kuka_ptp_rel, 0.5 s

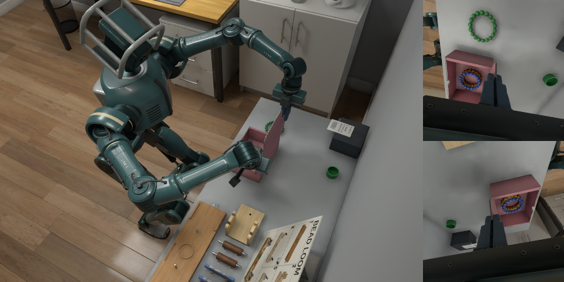R joints 99 40 -85 79 -66 81 -42, 547 -138 164, 6 48 -88, -99 13 0, 2. L joints 114 16 -112 56 -55 87 -63, 581 107 161, -2 -15 -99, 99 -14 0, 2. Torso joints 265. Base. Camera 692 -789 1127, -27 57 -78, 93 35 -6

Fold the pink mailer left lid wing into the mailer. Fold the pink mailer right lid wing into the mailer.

R: PTP_REL {A1 4.25, A2 4.86, A3 -4.79, A4 13.53, A5 -7.11, A6 -9.24, A7 27.17}
R: GRIP(0.0)
L: PTP_REL {A1 3.57, A2 3.22, A3 -2.76, A4 9.36, A5 0.11, A6 -5.62, A7 23.72}
L: GRIP(0.0)
